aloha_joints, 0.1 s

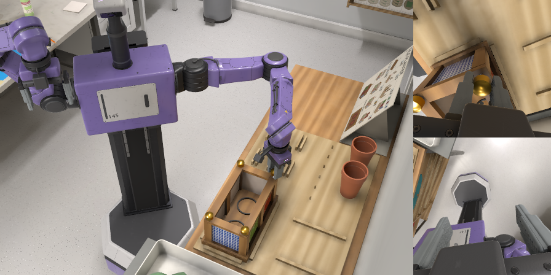R joints 169 28 51 75 41 -160 108, 374 -200 600, 0 0 -100, 0 -100 0, 94. L joints 93 92 90 112 -52 -114 164, 413 453 184, 0 0 -100, 96 29 0, 26. Torso joints 760. Base. Camera 1416 23 1454, -68 13 -72, 20 98 -1
[1.619, 1.609, 1.573, 1.953, -0.903, -1.981, 2.860, 0.28, 2.955, 0.493, 0.890, 1.314, 0.721, -2.795, 1.887, 1.00, 0.760, 0.000, 0.000, 0.000]

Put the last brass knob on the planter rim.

[1.611, 1.610, 1.562, 1.953, -0.922, -1.956, 2.846, 0.00, 2.955, 0.493, 0.890, 1.314, 0.721, -2.795, 1.887, 1.00, 0.760, 0.000, 0.000, 0.000]
